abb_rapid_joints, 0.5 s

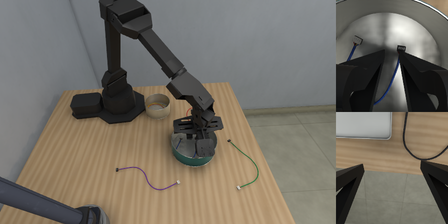R joints 2 -3 99 -3 86 -1, 395 -471 197, -3 -5 -100, -5 100 -5, 66. L joints 46 16 110 -9 63 -42, 327 236 24, 0 20 -98, 100 -4 -1, 17. Camera 193 -163 564, 8 70 -70, 99 -13 -2
T_ROB_R: MoveAbsJ [1.6,-3.2,99.1,-3.0,86.0,-1.1], vmax, fine, tool0;
T_ROB_R: g_MoveTo 66.0;
T_ROB_L: MoveAbsJ [46.0,16.2,109.8,-9.3,62.7,-41.6], vmax, fine, tool0;
T_ROB_L: g_MoveTo 16.9;

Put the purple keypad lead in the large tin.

T_ROB_L: MoveAbsJ [46.3,14.1,107.9,-8.8,67.2,-42.5], vmax, fine, tool0;
